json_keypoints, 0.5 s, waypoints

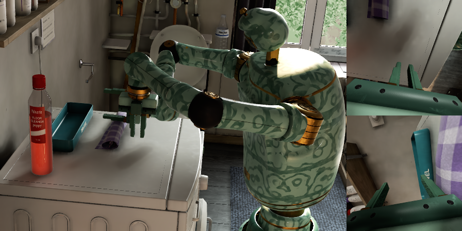R 613 -226 99, 96 -27 1, 2 1 -100, 84. L 542 62 121, -1 -1 -100, -96 28 0, 18. Base. Camera 753 1631 853, -18 -90 -39, -98 17 6
{"right": {"points": [497.7, -192.9, 97.6, 612.2, -226.2, 151.1, 613.9, -225.6, 47.5]}, "left": {"points": [542.7, 62.7, 240.7, 523.6, 66.9, 120.7, 560.3, 56.2, 120.6]}, "base": [0.0, 0.0, 0.000]}

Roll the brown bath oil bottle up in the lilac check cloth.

{"right": {"points": [545.6, -208.5, 89.9, 656.5, -239.6, 152.4, 665.1, -241.6, 47.6]}, "left": {"points": [543.8, 62.2, 240.0, 524.5, 66.6, 120.1, 561.2, 55.8, 119.9]}}
